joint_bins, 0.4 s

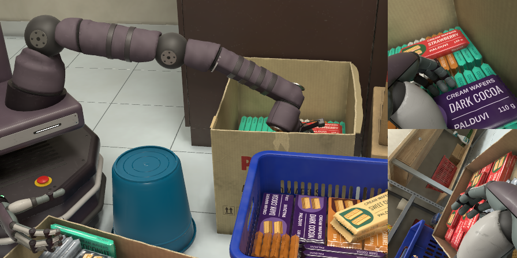R joints 21 67 20 136 -31 -90 52, 531 -3 379, 48 88 8, 88 -47 -10, 114, tips 15 -24 137, 21 109 141, 4 109 141, -13 110 136, -28 111 118. L joints 47 76 -14 28 130 -50 -55, 519 804 184, 26 27 -93, 72 -70 0, 91, tips 15 11 140, 21 -94 141, 4 -95 141, -12 -96 136, -27 -97 121. Torso joints 32. Camera 1593 -291 1198, -73 45 -51, 55 83 -5

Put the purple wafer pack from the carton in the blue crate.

128 128 128 128 128 128 128 255 128 128 128 128 128 128 128 128 128 128 128 128 128 128 128 128 128 128 128 128 128 128 180 128 124 128 128 132 128 128 132 128 128 132 128 128 131 128 128
